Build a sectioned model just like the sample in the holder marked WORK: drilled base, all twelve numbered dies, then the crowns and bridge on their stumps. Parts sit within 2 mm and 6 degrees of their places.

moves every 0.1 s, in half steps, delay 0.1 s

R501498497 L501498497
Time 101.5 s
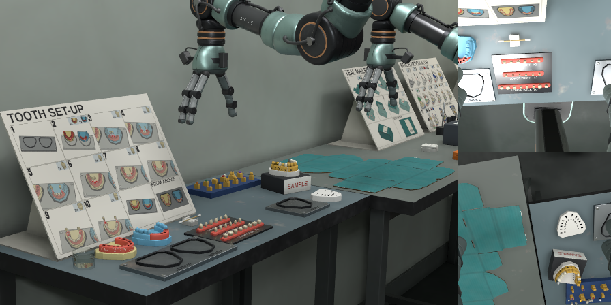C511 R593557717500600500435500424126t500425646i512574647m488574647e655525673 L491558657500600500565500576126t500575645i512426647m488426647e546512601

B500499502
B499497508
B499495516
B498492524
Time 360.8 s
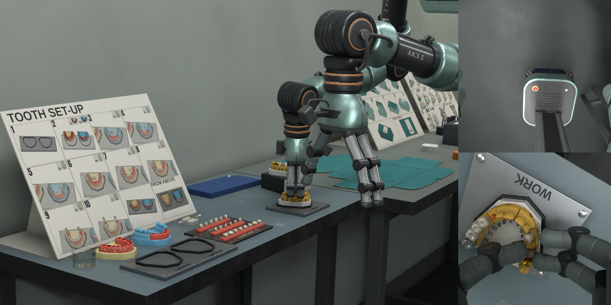C511 R541609682502599510492510401006t500485630i512512630m488505630e600530724 L543568536500600500444500583126t500575645i512426647m488426647e611522574

R501498504t500498500m500502500
Ri500499500
Rt500501500i500499500m500507500
Rt500502499
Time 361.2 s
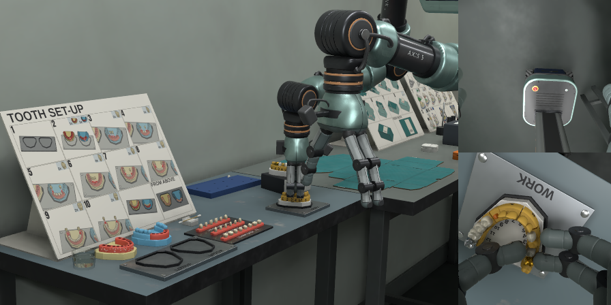C511 R541609682502599510492510401009t500483630i512512630m488507631e600529724 L543568536500600500444500583126t500575645i512426647m488426647e611522574

hold
R502496499t500502499i500501500
R502484499t500501500
R501470502
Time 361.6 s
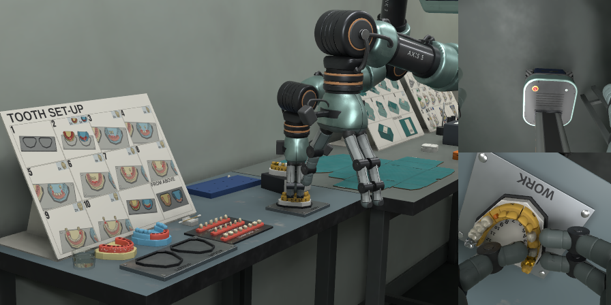C511 R541608682502599510492510401009t500486629i512512630m488512631e599529725 L543568536500600500444500583126t500575645i512426647m488426647e611522574

R497460514500504500500
R489456528498510501500
R473464553498520501500
R460478577496530501500
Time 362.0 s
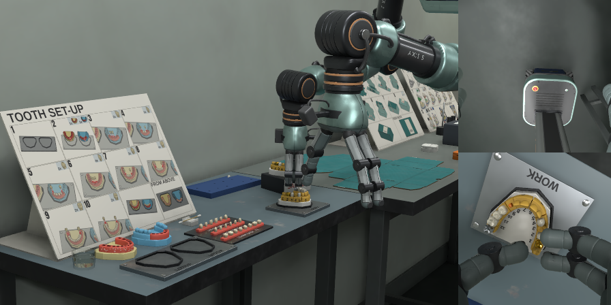C511 R539600686502600509487510401010t500486630i512513630m488512631e592521736 L543568536500600500444500583126t500575645i512426647m488426647e611522574

R449492598496536501500
R445502610496540501500
R442504614494542502500
R442502614494544502500
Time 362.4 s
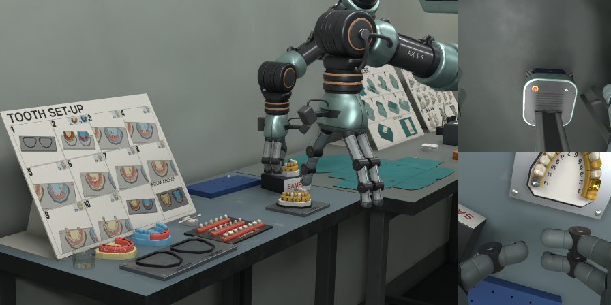C511 R528599708504600506460507408010t500486630i512513630m488512631e573497753 L543568536500600500444500583126t500575645i512426647m488426647e611522574

R441502612497542503500
R441504612497542503500
R442504614498542505500
R443504615498542505500
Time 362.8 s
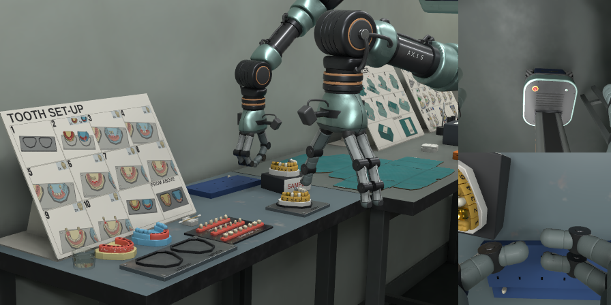C511 R514601732503600502433504426010t500486630i512513630m488512631e563485755 L543568536500600500444500583126t500575645i512426647m488426647e612522574

R451508602498538505500
R456514589498534505500
R468528570499526503500
R479540546501518502500
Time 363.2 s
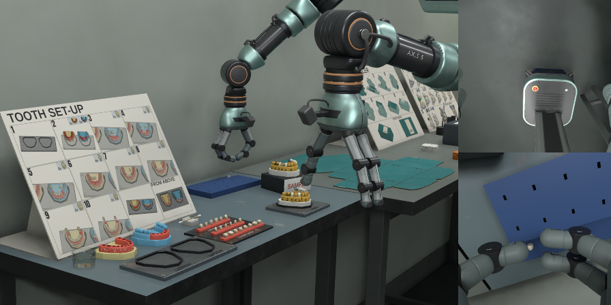C511 R503603753500600500416500446010t500486630i512513630m488512631e563494751 L543567536500600500444500583126t500575645i512426647m488426647e612522574

R491542522501510502500
R498536507
R503520501
hold
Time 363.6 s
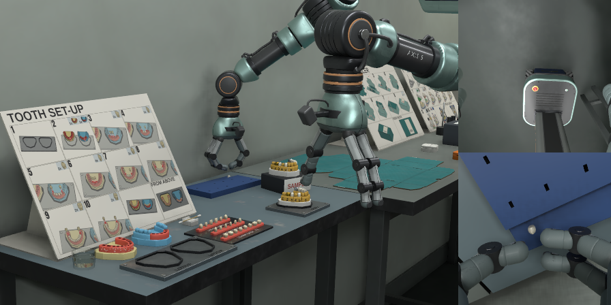C511 R501612757500600499413500451010t500486630i512513630m488512631e563505744 L543568536500600500444500583126t500575645i512426647m488426647e612522574

hold
R504496499
hold
R502498499
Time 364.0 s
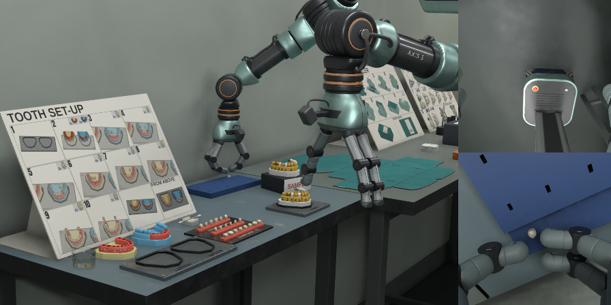C511 R501612757500600500413500451010t500486630i512513630m488512631e563505744 L543568536500600500444500583126t500575645i512426647m488426647e612522574

R502504499
R504510499
R503510497
R504508499
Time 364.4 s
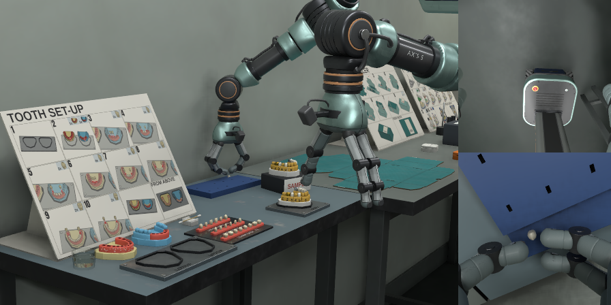C511 R501614757500600500413500451010t500486630i512513630m488512631e563507743 L543568536500600500444500583126t500575645i512426647m488426647e612522574

R504506499
R502504499
hold
hold
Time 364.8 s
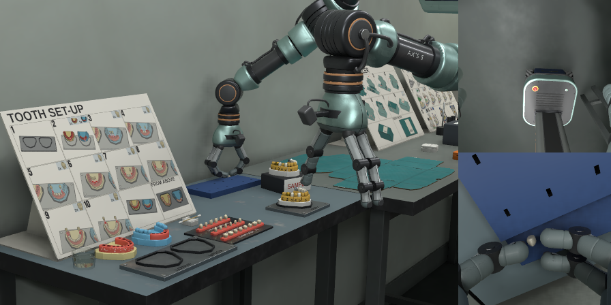C511 R501616757500600500413500451010t500486630i512513630m488512631e562508741 L543568536500600500444500583126t500575645i512426647m488426647e612522574

hold
hold
hold
R504496499
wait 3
Ri500498501
hold
R502496499i500498501
Ri500497500
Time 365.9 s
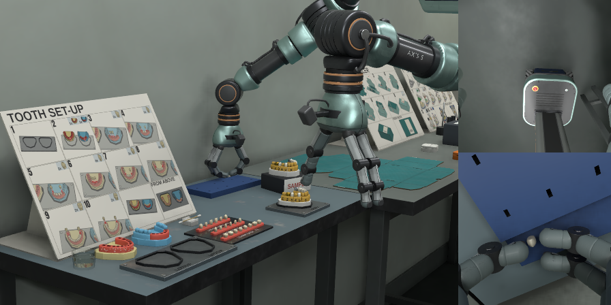C511 R501616757500600500413500451009t500486630i512511632m488512631e562508741 L543568536500600500444500583126t500575645i512426647m488426647e612522574

Ri500497500
Ri500496499
Ri500496499
Ri500496499
Ri500496499
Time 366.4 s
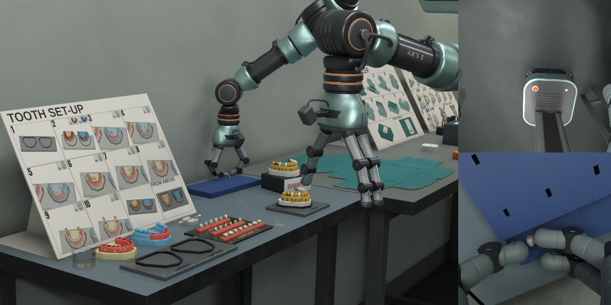C511 R501616757500600500413500451007t500486630i512507631m488512631e562508741 L543568536500600500444500583126t500575645i512426647m488426647e612522574

Ri500496499
Ri500496498
Ri500496498
R504494500
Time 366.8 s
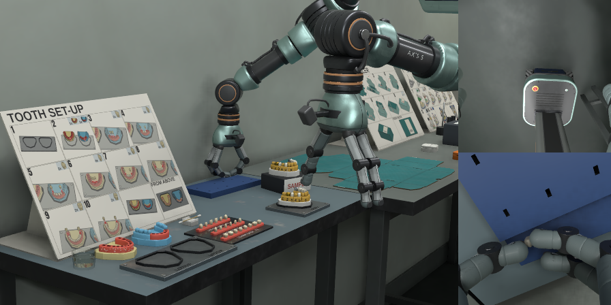C511 R501616757500600500413500451006t500485630i512504630m488512631e562508741 L543568536500600500444500583126t500575645i512426647m488426647e612522574

R503484501
R502470499500498500500t500502499i500498499
R505454496500494500500
R512446487502486499500
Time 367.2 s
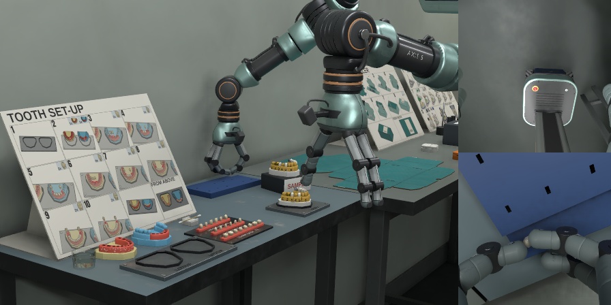C511 R501612757500600500413500450006t500485630i512503630m488512631e564502746 L543568536500600500444500583126t500575645i512426647m488426647e612522574

R524446467502466499500
R539450445502444499500
R554468427502424499500
R562482415502412499500
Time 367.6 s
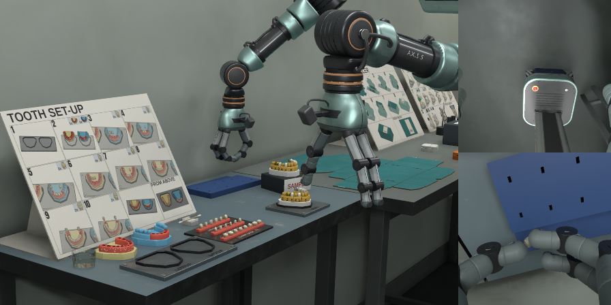C511 R507601749500600502432501426006t500485630i512503630m488512631e562484755 L543568536500600500444500583126t500575645i512426647m488426647e612522574

R564490410499408498500
R564490410501406497500
R565492412502404499500
R565490412501406502500
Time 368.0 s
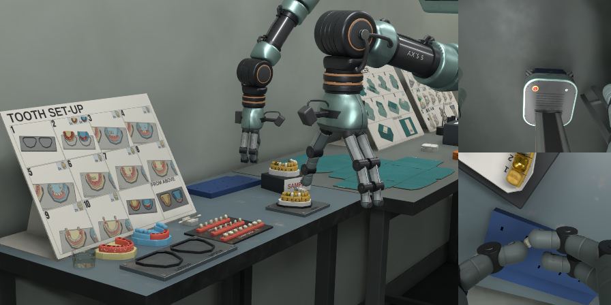C511 R520600730499600503494503400006t500485630i512503630m488512631e560478756 L543568536500600500444500583126t500575645i512426647m488426647e612522574

R565490412501406502500
R565490412501406502500
R565492412501406502500
R564492414501408502500
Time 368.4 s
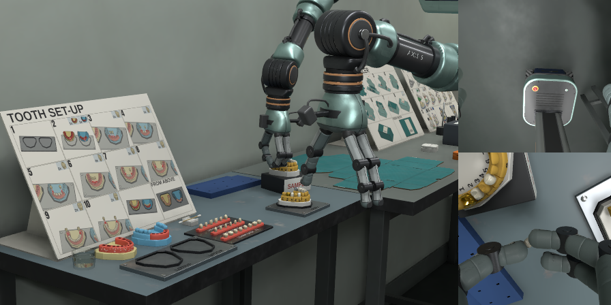C511 R533598711495600502559504419006t500485630i512503630m488512631e572488758 L543568536500600500444500583126t500575645i512426647m488426647e612522574

R563496412499408503500
R559502418499412503500
R549516432501424502500
R538528447501442502500
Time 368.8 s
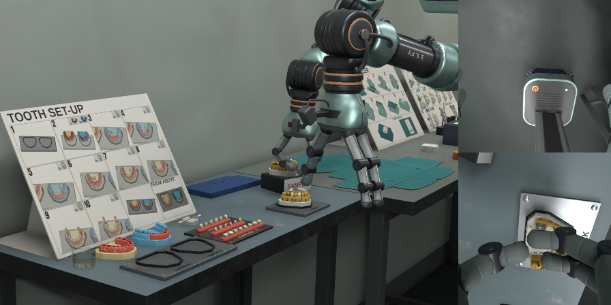C511 R545599694494600498596505472004t500487630i512502629m488512631e595507750 L543568536500600500444500583126t500575645i512426647m488426647e611522574

R525534469500466500500
R514532486500484500500
R505520496
hold
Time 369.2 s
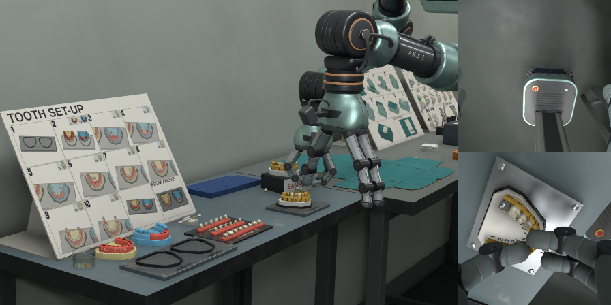C511 R549605688494600497600506493003t500487629i512502629m488512631e604516742 L543568536500600500444500583126t500575645i512426647m488426647e611522574

hold
hold
R503494501i500511501
R500490504500504500500
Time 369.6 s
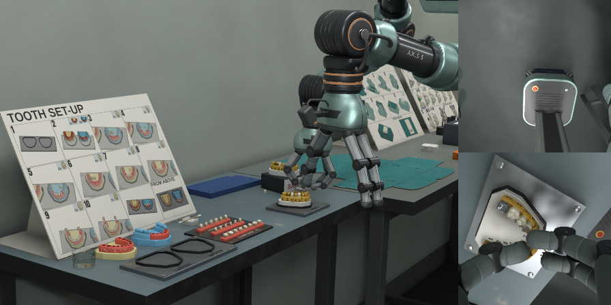C511 R549606688494600497600506493003t500487629i512502629m488512631e604515742 L543568536500600500444500583126t500575645i512426647m488426647e611522574

R492488514500514500500
R484488525500526500500i500504501
R472492540501542497500
R460498558500560496500t500499500
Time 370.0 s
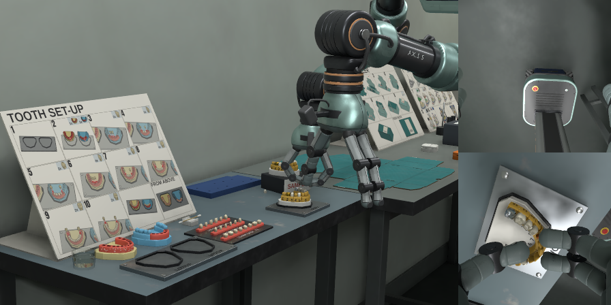C511 R546604692494600498598506480008t500487629i512512630m488512631e597510747 L543568536500600500444500583126t500575645i512426647m488426647e611522574

R448504573500574496500
R444508579500584496500
R441508582499588496500
R444510579499584496500
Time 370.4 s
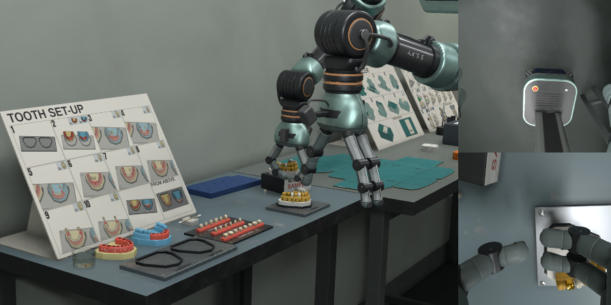C511 R535605707497600501572502431009t500486629i512512631m488512631e580499754 L543568536500600500444500583126t500575645i512426647m488426647e611522574

R452512571499574498500
R460516558499562498500
R477516536499538498500
R491514516500518500500
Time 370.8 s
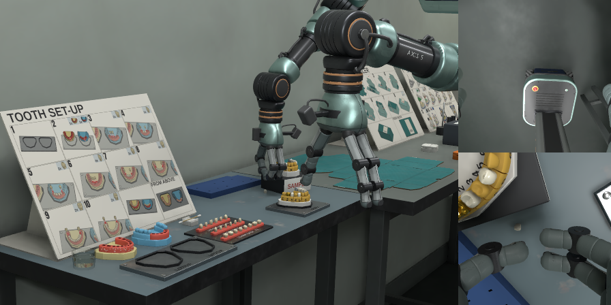C511 R525609721500600500530500405009t500486629i512512631m488512631e575498754 L543568536500600500444500583126t500575645i512426647m488426647e612522574

R500518504501506502500
R503524501
R502518499
hold
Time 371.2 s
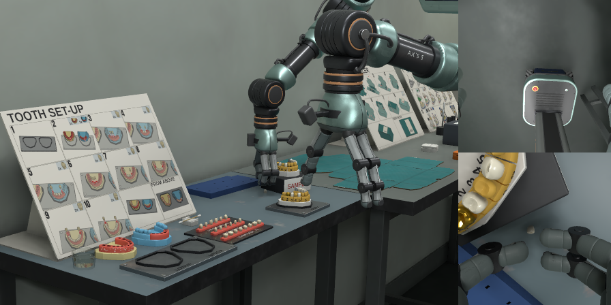C511 R525613722500600500526500403009t500486629i512512631m488512631e578503751 L543568536500600500444500583126t500575645i512426647m488426647e612522574

hold
hold
R504504500500496500500
R504510500500492500500
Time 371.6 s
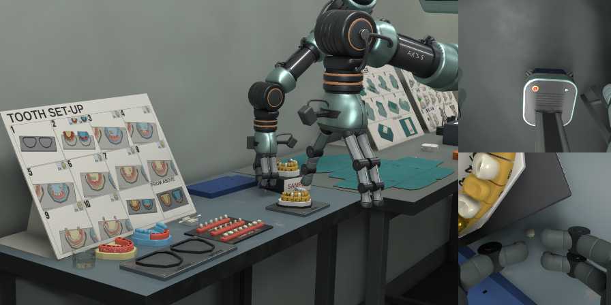C511 R524614722500600500526500404009t500486629i512512631m488512631e578504750 L543568536500600500444500583126t500575645i512426647m488426647e612522574

R504512500
R502510499
R502506499
R503502501
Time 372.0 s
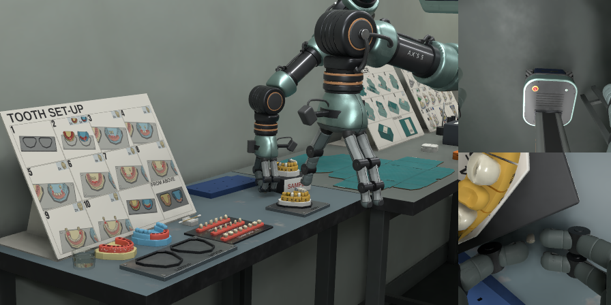C511 R525617722500600500529500404009t500486629i512512631m488512631e579507749 L543568536500600500444500583126t500575645i512426647m488426647e612522574

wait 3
Ri500498501
R502498499
Ri500497500
Ri500497499
Ri500497499
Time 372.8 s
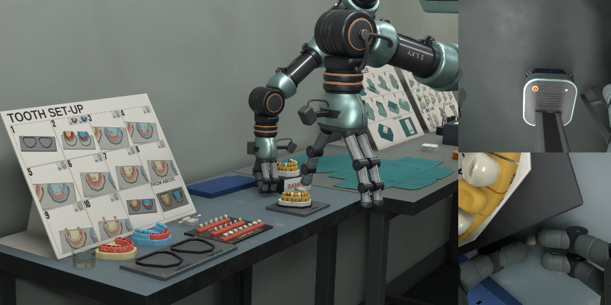C511 R525617723500600500529500404008t500486629i512509631m488512631e579507749 L543568536500600500444500583126t500575645i512426647m488426647e612522574

Ri500497499
Ri500497499
Ri500497499
Ri500497499
Ri500497499
Ri500497499
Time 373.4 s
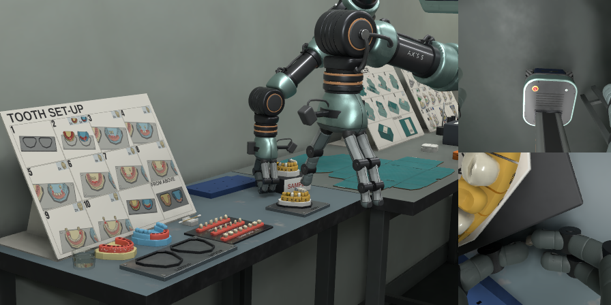C511 R525617722500600500529500404006t500486629i512505630m488512631e579507749 L543568536500600500444500583126t500575645i512426647m488426647e612522574

Ri500497499
Ri500497501
Rt500501500i500497499
hold
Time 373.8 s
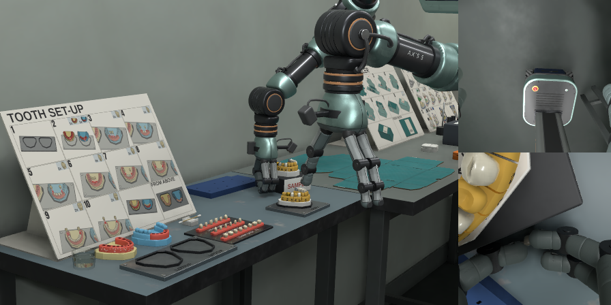C511 R525617722500600500529500404006t500485630i512504631m488512631e579507749 L543568536500600500444500583126t500575645i512426647m488426647e612522574

hold
hold
hold
hold
hold
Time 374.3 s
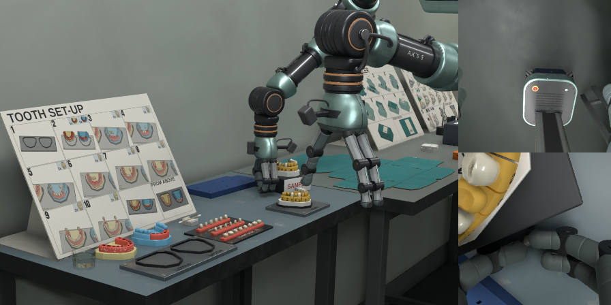C511 R525617722500600500529500404006t500485630i512503630m488512631e579507749 L543568536500600500444500583126t500575645i512426647m488426647e612522574

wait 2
R503496497
R502492495
R498492488
R493492477500504500500
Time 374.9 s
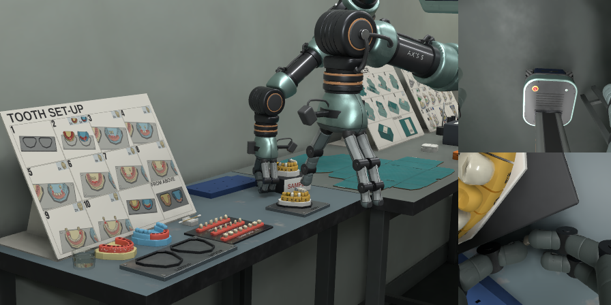C511 R524616722500600500529500404006t500485630i512503630m488512631e579507749 L543568536500600500444500583126t500575645i512426647m488426647e612522574

R491494465503516501500
R490496457504528500500
R490498457505534502500
R490500463505532502500
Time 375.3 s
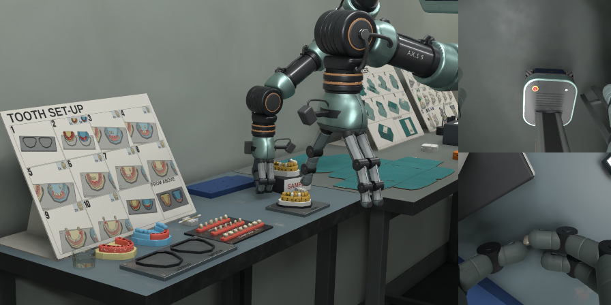C511 R522616714500600502516502401006t500485630i512503630m488512631e580513744 L543568536500600500444500583126t500575645i512426647m488426647e612522574

R495500474503524501500
R499502485500514500500
R500502494500506500500
R502502499
